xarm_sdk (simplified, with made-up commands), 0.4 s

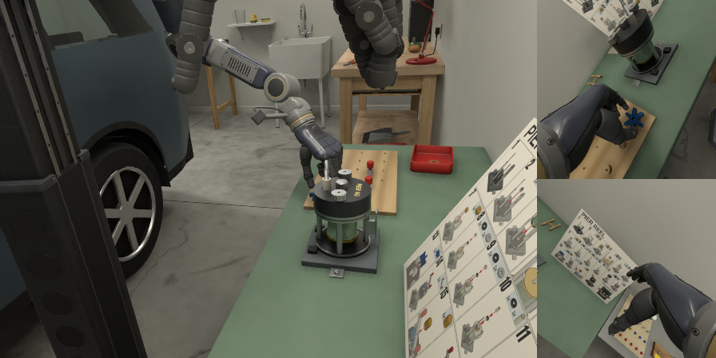R 369 -392 1248, 0 0 -100, 100 0 0, 96, tips 15 -12 123, 21 106 124, 4 106 125, -13 107 122, -28 104 102. L 407 158 898, 2 -2 -100, -72 69 -3, 24, tips 15 -19 125, 15 -74 126, 6 -43 75, -10 -40 66, -21 -39 60. Base. Camera 387 -644 1288, -11 90 -42, 99 8 -8
right.set_servo_cartesian([368.8, -392.4, 1247.9, -179.8, -0.1, 90.0])
right.set_gripper_position(850)
right.move_thumb(14.9, -12.0, 123.1)
right.move_index(21.1, 105.6, 124.2)
right.move_middle(3.9, 106.3, 125.3)
right.move_ring(-12.6, 106.7, 121.6)
right.move_little(-28.2, 104.4, 102.2)
left.set_servo_cartesian([407.1, 157.7, 897.6, -178.2, 0.2, -133.9])
left.set_gripper_position(214)
left.move_thumb(15.1, -19.5, 124.8)
left.move_index(15.1, -73.9, 125.7)
left.move_middle(6.3, -43.3, 74.6)
left.move_ring(-9.8, -40.3, 66.1)
left.move_little(-21.4, -39.2, 59.9)
base.move(0.0, 0.0, 0.0)

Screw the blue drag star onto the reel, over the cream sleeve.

left.set_servo_cartesian([406.6, 157.0, 892.6, -178.3, 0.1, -132.9])
left.set_gripper_position(212)
left.move_thumb(15.0, -19.6, 124.8)
left.move_index(15.0, -74.1, 125.8)
left.move_middle(6.9, -43.3, 74.4)
left.move_ring(-9.8, -39.9, 66.4)
left.move_little(-21.6, -38.5, 59.4)
